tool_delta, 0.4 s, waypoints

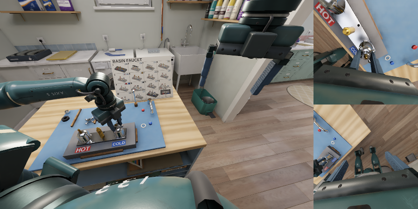R 180 135 232, 0 100 0, 94 0 -33, 110. L -181 377 291, 0 100 0, 57 0 82, 28. Base. Camera 493, 0 66 76, 100 0 0

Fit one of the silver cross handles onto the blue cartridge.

R500500500 L500500500500500500515 B500500500
